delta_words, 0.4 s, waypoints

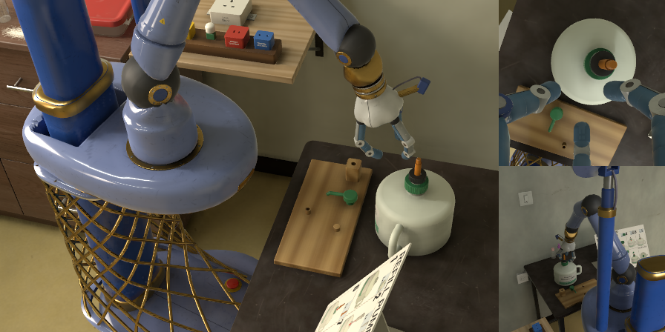R 184 1114 1132, 30 95 -5, -40 8 -91, 48, tips 0 -32 146, 28 16 146, -28 16 147. Base. Camera 1328, -6 71 70, 100 9 0

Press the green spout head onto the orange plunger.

R left 58 down 70 away 29 tipnear 8 ccw 24 tipright 3 close 1t500500500i501501500m500500500 B500500500
